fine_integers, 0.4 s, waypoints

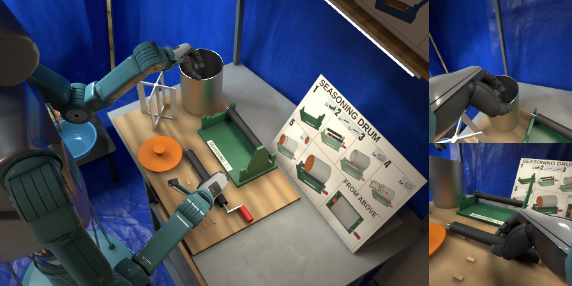R 479 -153 32, 12 59 -80, 99 0 15, 21, tips 15 28 124, 20 64 125, 4 64 125. L 584 95 229, 47 -26 -85, -57 -82 -7, 30, tips 15 -24 125, 21 -69 125, 4 -69 125. Base. Camera 101 -798 1234, 31 51 -80, 86 -50 1
47853,-15347,3243,-18599,-19544,-7666,2090,1518,2784,12373,2050,6358,12470,359,6390,12520,58379,9474,22912,27798,-9039,8286,3022,1516,-2386,12457,2104,-6911,12527,421,-6906,12534,0,0,0

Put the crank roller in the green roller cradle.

47886,-15229,4449,-18587,-19526,-7719,590,1830,5790,11210,2025,4517,11765,422,5292,12103,58365,9463,22925,27800,-9040,8285,3019,1477,-2388,12438,2101,-6889,12544,420,-6830,12489,-12,-12,0
